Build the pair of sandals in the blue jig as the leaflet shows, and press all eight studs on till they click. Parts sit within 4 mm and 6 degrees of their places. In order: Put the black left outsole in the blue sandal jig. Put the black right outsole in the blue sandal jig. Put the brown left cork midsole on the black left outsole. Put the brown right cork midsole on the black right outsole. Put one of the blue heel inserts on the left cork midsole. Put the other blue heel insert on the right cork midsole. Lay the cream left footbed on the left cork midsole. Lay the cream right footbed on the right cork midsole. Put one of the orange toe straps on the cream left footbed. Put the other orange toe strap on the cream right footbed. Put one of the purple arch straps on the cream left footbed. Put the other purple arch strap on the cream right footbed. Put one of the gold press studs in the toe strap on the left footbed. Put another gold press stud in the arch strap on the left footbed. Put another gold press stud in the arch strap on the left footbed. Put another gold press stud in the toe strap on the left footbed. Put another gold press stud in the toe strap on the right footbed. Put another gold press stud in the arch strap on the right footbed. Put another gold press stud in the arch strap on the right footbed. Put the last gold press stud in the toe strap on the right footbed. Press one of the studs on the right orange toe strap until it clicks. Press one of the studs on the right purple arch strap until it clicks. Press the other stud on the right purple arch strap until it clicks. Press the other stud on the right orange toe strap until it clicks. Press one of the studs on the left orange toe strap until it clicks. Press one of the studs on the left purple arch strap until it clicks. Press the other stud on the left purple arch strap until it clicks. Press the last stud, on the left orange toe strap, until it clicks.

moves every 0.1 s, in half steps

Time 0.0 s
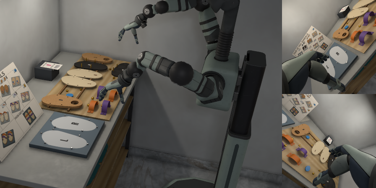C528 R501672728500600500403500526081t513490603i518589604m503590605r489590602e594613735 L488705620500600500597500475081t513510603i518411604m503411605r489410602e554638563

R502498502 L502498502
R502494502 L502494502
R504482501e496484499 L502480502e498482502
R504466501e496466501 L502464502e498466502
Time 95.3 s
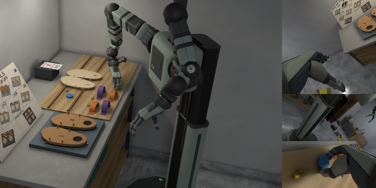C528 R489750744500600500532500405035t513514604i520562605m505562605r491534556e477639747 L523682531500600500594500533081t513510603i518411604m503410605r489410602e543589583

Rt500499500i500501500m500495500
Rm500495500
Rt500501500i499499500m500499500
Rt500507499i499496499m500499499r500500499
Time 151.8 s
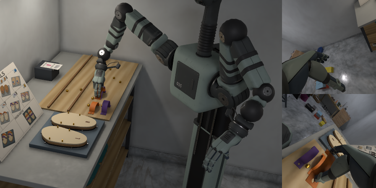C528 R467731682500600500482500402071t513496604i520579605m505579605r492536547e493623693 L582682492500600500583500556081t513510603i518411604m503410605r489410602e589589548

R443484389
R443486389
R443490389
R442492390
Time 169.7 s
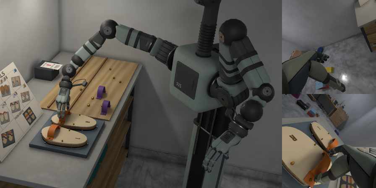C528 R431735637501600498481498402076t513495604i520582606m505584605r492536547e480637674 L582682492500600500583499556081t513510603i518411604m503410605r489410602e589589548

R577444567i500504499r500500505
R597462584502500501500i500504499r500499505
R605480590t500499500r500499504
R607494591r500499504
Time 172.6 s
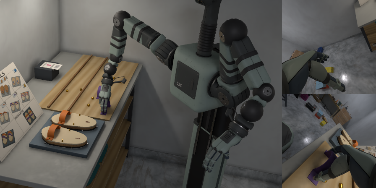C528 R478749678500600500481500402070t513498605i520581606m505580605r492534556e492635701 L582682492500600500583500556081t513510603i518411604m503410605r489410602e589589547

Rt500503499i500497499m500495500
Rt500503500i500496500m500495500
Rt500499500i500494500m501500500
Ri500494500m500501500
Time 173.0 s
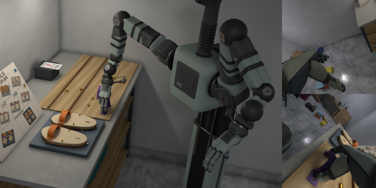C528 R478749678500600500481500402066t513498604i520576605m506577605r492534556e492635701 L582682492500600500583500556081t513510603i518411604m503410605r489410602e589589547

Rt500502500i500499500m500499500
Rt500509501i500499501m500497500r500500499
Rt500515501i500497501m500494500r500500497
Rt501516501i499494501m500493500
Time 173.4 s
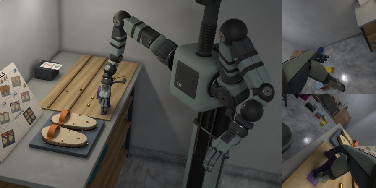C528 R478749678500600500481500402064t513501605i520577606m506577605r492534554e492635701 L582682492500600500583500556081t513510603i518411604m503410605r489410602e589589547

Ri499493500
Rt501513500r500500498
R503498500r500500498
R503496500r500500498
R503492500
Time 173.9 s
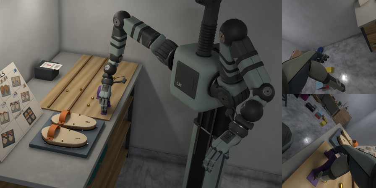C528 R478749678500600500481500402063t513501605i520576605m505576606r492534551e492635701 L582682492500600500583500556081t513510603i518411604m503410605r489410602e589589547

R503486500r500500498
R501474496
R495456489
R485446467r500501498
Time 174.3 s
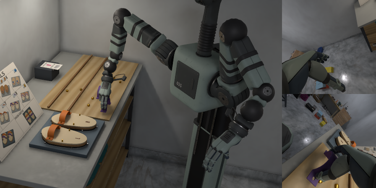C528 R478745678500600500481500402063t513501604i520576605m505576606r492534550e492630698 L582682492500600500583500556081t513510603i518411604m503410605r489410602e589589547

R468444432
R455452405
R449460393
R447470389r500501499
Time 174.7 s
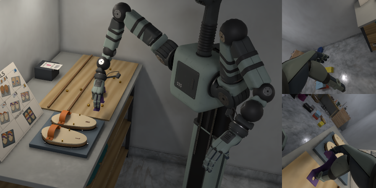C528 R470734662500600500481500402063t513501604i520576605m505576606r492535548e491621687 L582682492500600500583500556081t513510603i518411604m503410605r489410602e589589547

R446476388e485492447
R446480388500498500500e481500444
R446484388
R445490385
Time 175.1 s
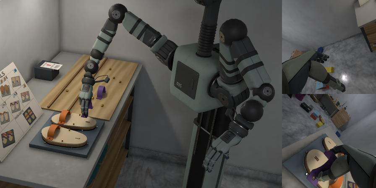C528 R458730638500600500481500402063t513501604i520576605m505576606r492536547e487620674 L582682492500600500583500556081t513510603i518411604m503410605r489410602e589589548

R445494385
R447500387
R447510389
R454522407
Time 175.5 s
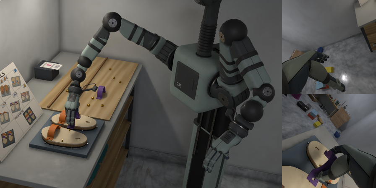C528 R444730610501600500481500402063t513501604i520576605m505576606r492536547e482627659 L582682492500600500583500556081t513510603i518411604m503410605r489410602e589589548

R468532432
R483530463
R494514488
hold
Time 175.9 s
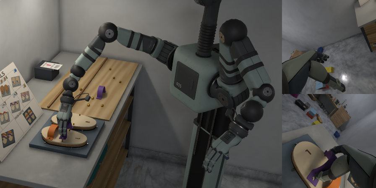C528 R439736600501600500481500402063t513501604i520576605m505576606r492536547e479635651 L582682492500600500583500556081t513510603i518411604m503410605r489410602e589589548

R503498502
hold
R502500501
hold
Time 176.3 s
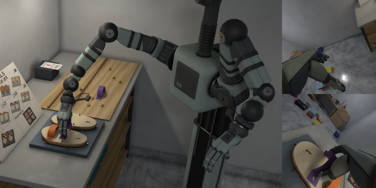C528 R439736600500600500481500402063t513501604i520576605m505576606r492536547e479635651 L582682492500600500583500556081t513510603i518411604m503410605r489410602e589589548

R499500504
hold
hold
hold
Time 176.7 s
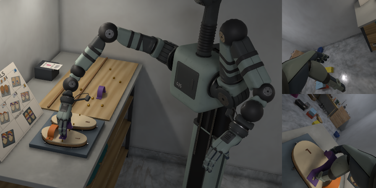C528 R439736600500600500481500402063t513501604i520576605m505576606r492536547e479635652 L582682492500600500583500556081t513510603i518411604m503410605r489410602e589589548

hold
R501502498500500503500
R502504497
R502506497502500501500
R501506498t499514500i500493500
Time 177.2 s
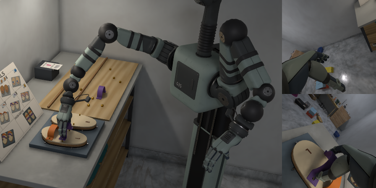C528 R439737600499600500481500402063t513501604i520576605m505576606r492536547e479636651 L582682492500600500583500556081t513510603i518411604m503410605r489410602e589589548

R502510501
R502512501
R502508501
hold
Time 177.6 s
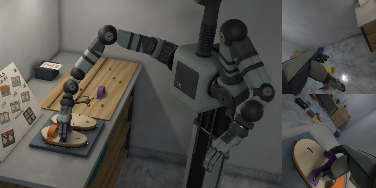C528 R439740600499600500481500402063t512501604i520576605m506576606r492536547e479638650 L582682492500600500583500556081t513510603i518411604m503410605r489410602e589589548

Rt501514500m499493499
hold
hold
hold
